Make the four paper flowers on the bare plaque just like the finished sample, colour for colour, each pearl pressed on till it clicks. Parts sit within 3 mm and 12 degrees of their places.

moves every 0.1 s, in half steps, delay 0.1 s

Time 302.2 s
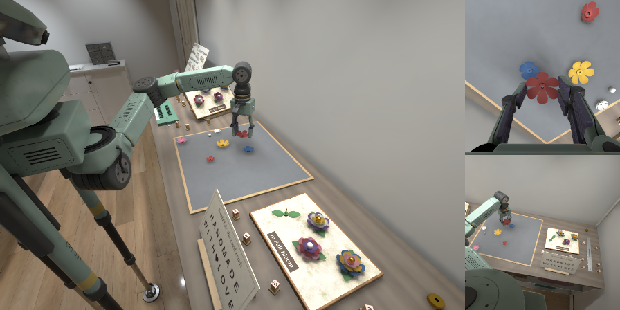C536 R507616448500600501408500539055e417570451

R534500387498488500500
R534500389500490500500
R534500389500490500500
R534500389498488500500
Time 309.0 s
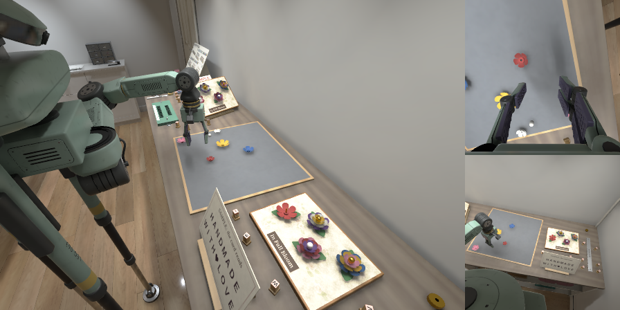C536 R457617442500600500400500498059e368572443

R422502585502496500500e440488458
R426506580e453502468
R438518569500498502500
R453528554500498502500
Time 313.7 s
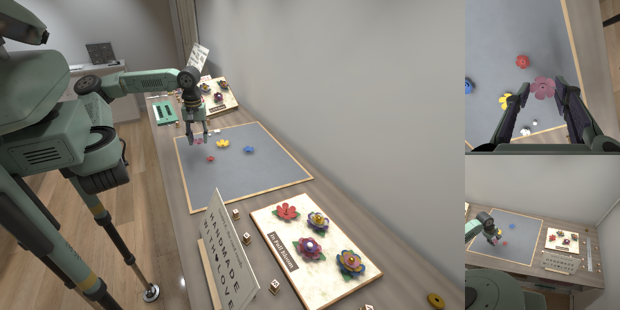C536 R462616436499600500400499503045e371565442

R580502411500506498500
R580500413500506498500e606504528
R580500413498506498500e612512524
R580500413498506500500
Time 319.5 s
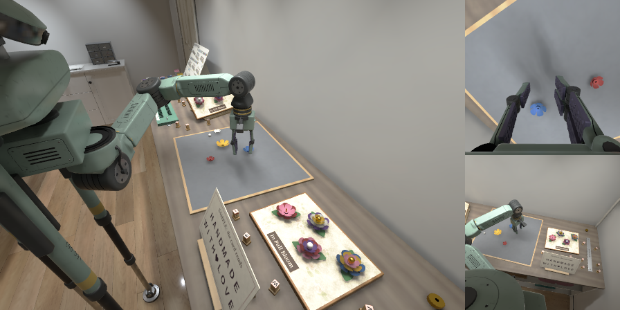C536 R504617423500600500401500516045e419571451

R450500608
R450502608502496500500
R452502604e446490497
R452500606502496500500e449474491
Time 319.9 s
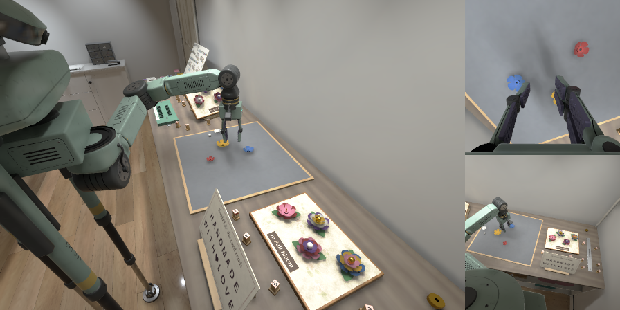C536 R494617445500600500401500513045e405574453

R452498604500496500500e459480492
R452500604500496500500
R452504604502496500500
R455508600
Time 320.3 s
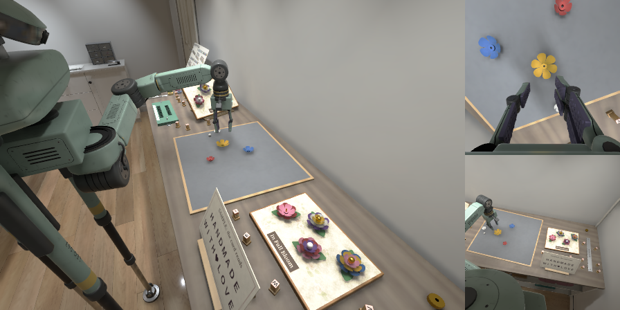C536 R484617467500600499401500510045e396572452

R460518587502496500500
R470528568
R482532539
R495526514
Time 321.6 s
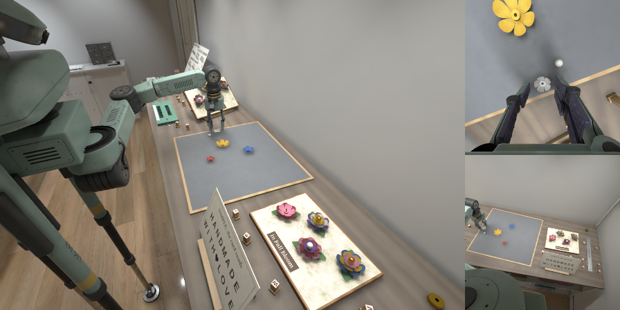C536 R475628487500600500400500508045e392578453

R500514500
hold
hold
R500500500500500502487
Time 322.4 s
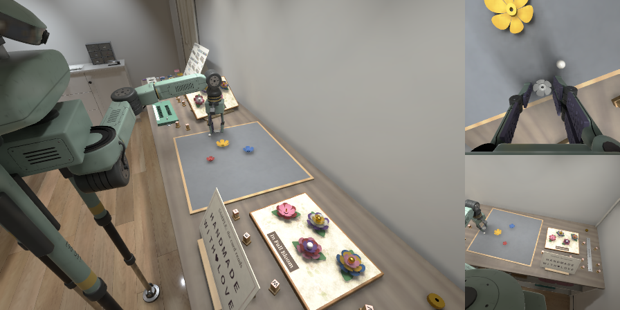C536 R475631487499600500400499508035e392580453

hold
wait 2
R500490500
R500480500
R500468500
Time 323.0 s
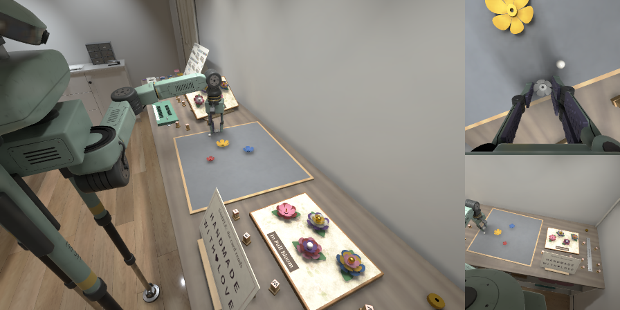C536 R475630487499600500400499508033e392580453

R500466500
R500470500
R500478500
R500488500
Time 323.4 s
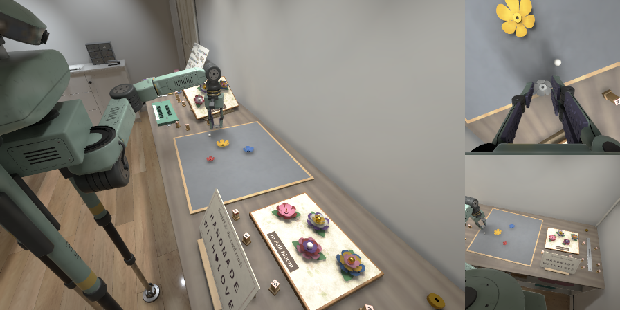C536 R475624487499600500400499508033e393576452

hold
hold
R505496490
R510492479500498500500
R520484458500496500500
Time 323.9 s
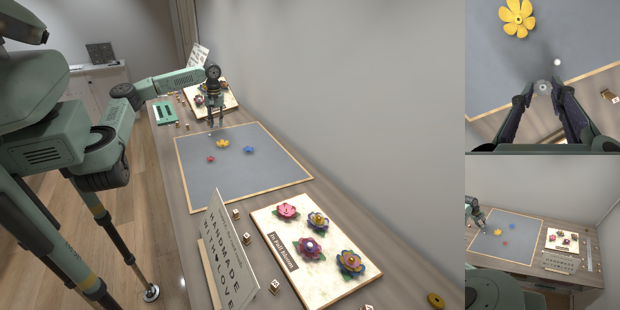C536 R475623487499600500400499508033e393575452

R528478438500494500500
R538476417500492500500
R543478405500490500500
R547482398498490500500
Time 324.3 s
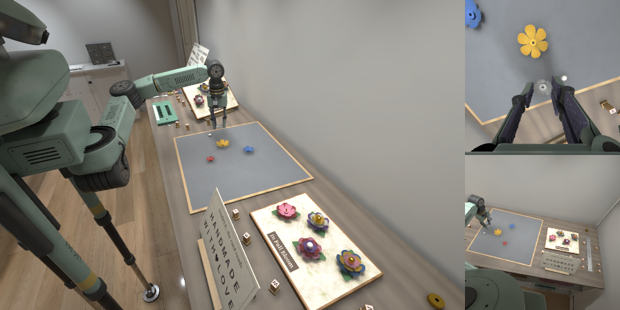C536 R480619475500600501400500504033e395573452

R547488398498490500500
R547496398498492500500
R547498398500492500500
R548498394498490500500
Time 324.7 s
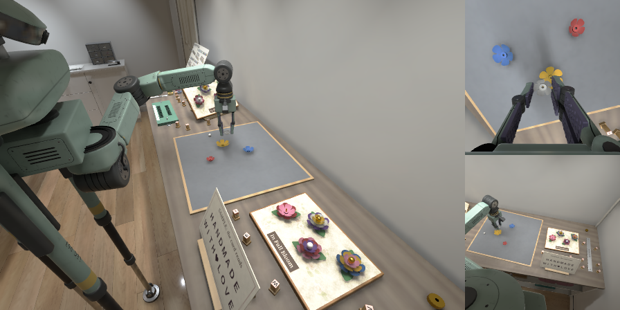C536 R490616454499600500400499497033e401569451

R548500394498490498500
R547500398498490498500
R550500396500490500500
R548500396500490500500
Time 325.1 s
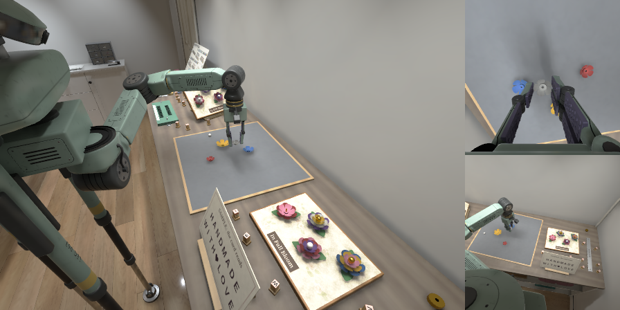C536 R500616433500600500400500490033e412566450

R548500396498490500500
R548500394498490500500
R547500398500490500500e580498477
R548500396500492498500e587512476
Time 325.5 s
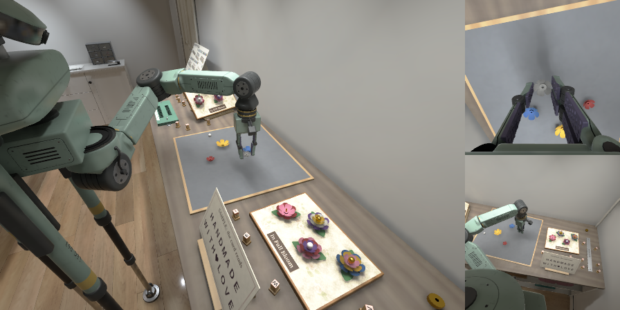C536 R510616411500600500401500483033e427562446

R550500396498492498500e587510470
R547500398498490500500
R547500398500490500500
R548500394500490500500
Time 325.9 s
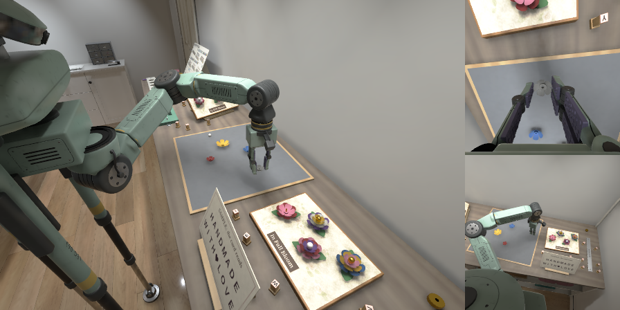C536 R520616390500600500403500476033e445563440

R548500396500490498500
R545500400498490498500e577512445
R540502409498492498500e573528448
R535508425498494500500e558524455
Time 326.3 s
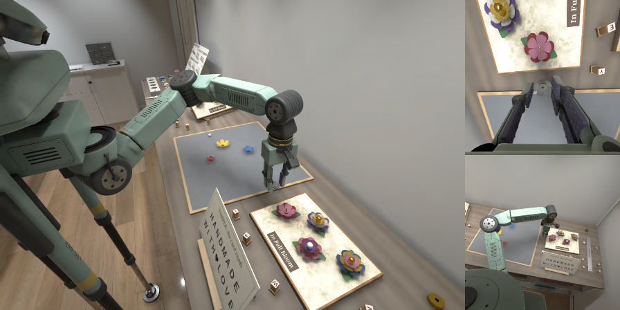C536 R529616369500600501405500469033e462561428

R527514442500494500500e544512460
R517516465
R508514481
R505508494
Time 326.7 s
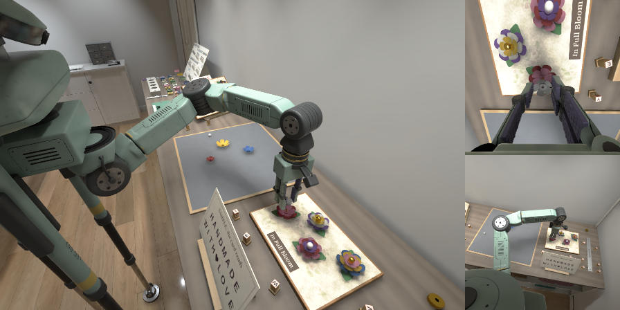C536 R535618356499600500406499466033e472565420

hold
hold
hold
R498508500
R498514500
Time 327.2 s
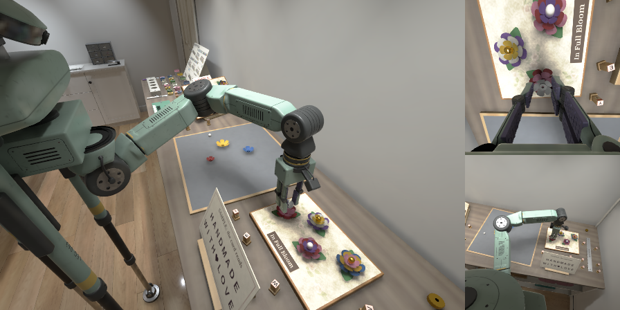C536 R536619355500600500406500466033e472566419

R498516500
R500510500
R500508500
R500508500
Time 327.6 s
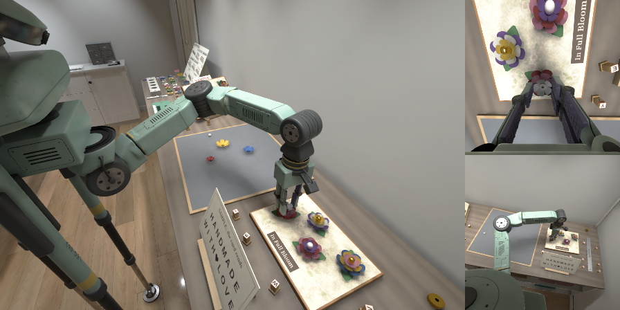C536 R535622355500600500406500466033e472567420

R500510500
R500508500
R500506500
hold
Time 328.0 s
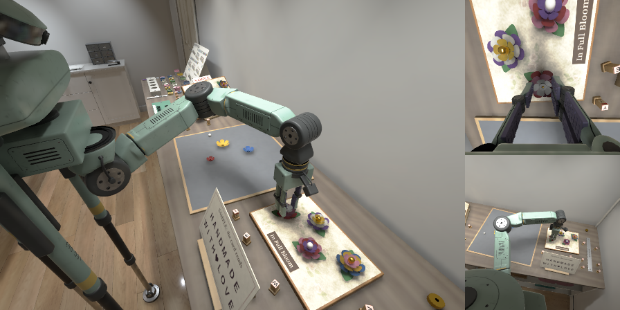C536 R535624355500600500406500466033e473567420

hold
hold
R500498500500500500509
hold
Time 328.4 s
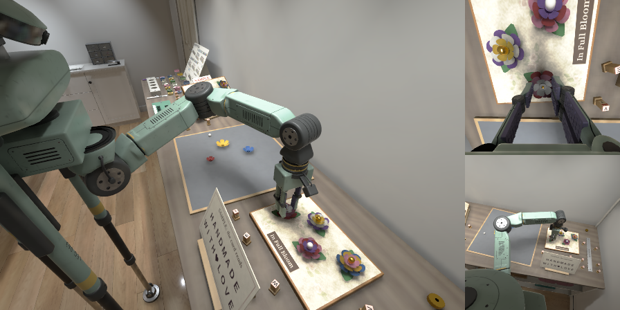C536 R535624355500600500406500466033e473568420

hold
hold
hold
hold
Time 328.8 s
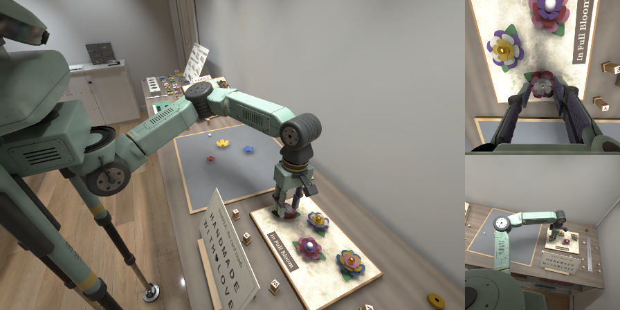C536 R535624355500600500406500466042e473568420

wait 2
R500490500
R498478504
R488466519500502498500
R478464540500504500488
R464474565500508500500
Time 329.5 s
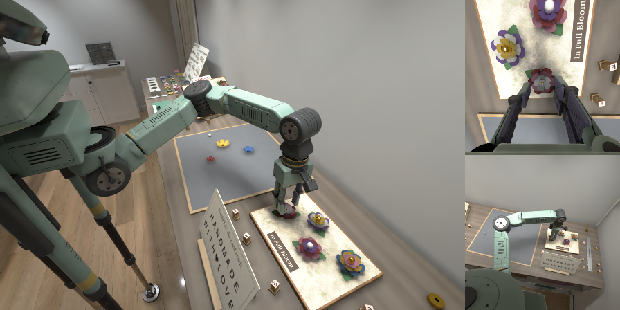C536 R534620357500600500406500466042e471566421

R452486584500512500500
R445496597500516500500
R445498599500516502500
R445502599500516502500
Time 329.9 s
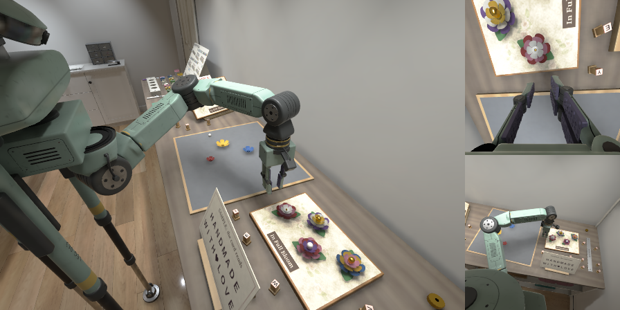C536 R525616372501600500404501474030e458565433

R445504597500516502500
R445502597500518500500
R443502601500518500500
R445502597500516502500
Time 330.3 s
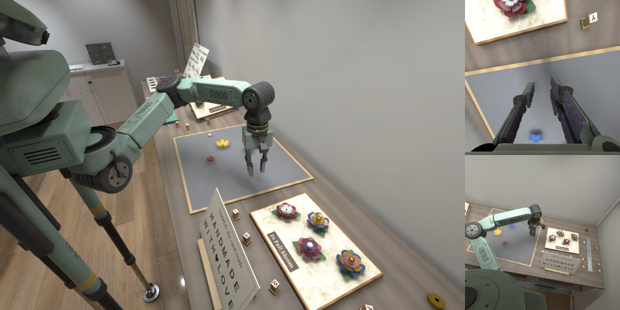C536 R514617393501600500401501485030e440569444

R445502599502516502500
R445500599502516502500
R445500599502516500500e406492514
R445502599500516500500e407488508
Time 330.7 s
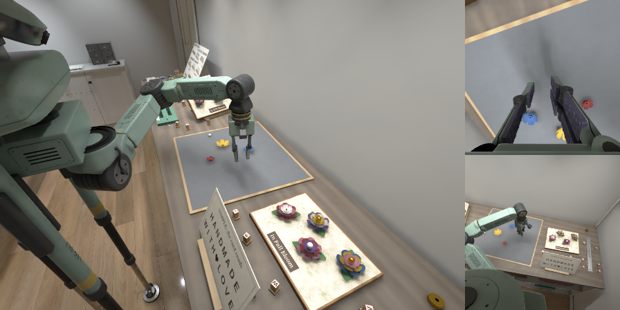C536 R503617413501600500400501497030e422573451

R443502599500516502500
R445502597500516502500
R445502599502516500500e422492495
R445502597502516500500e429482489
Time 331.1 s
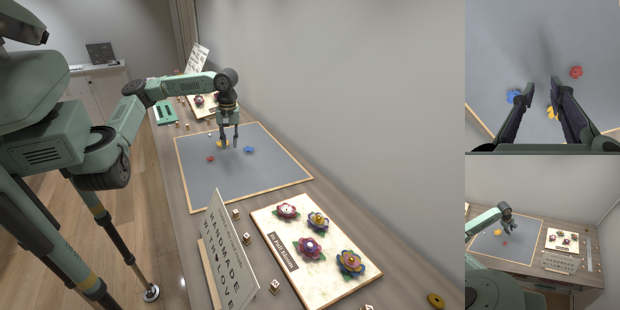C536 R491617434500600499400500509030e404573453

R443500599502516500500
R445502599500516500500
R447502600500516500500
R447504598502516502500e459498490
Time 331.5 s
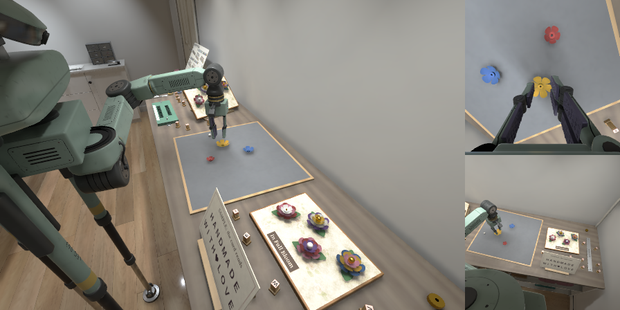C536 R479617454501600499402501520030e390573451

R447508594502516502500e463482487
R455518578502514500500e471494491
R467530557500510500500e480512498
R481532534500508500500
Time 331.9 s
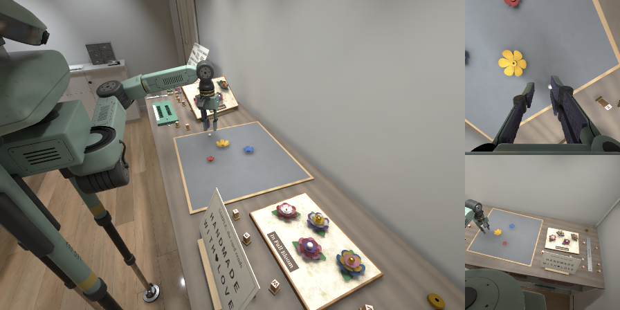C536 R469619473500600499405500531030e383573449

R495526514502504500500
R500514502
hold
hold
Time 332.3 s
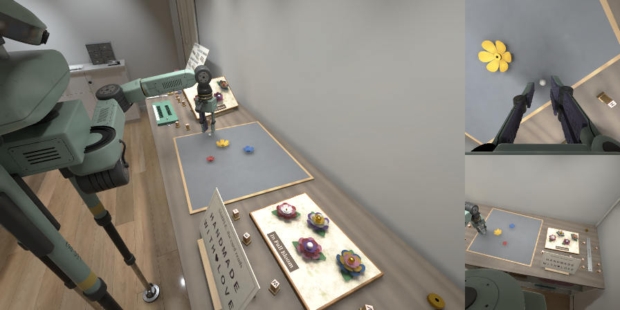C536 R467624477500600500406500534030e381576449

R500510500
R500520500
R500528500
R502528500
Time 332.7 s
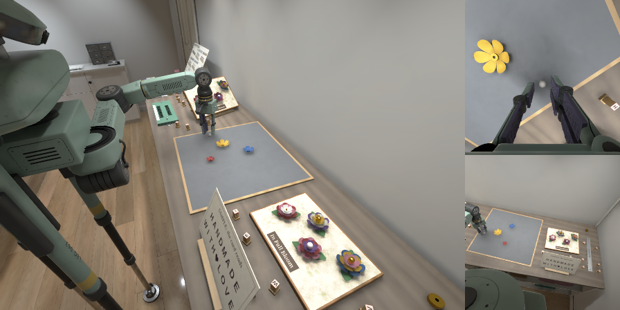C536 R466627477500600500406500534030e381576450

R500522500
R500512500
R500506500
R500502500
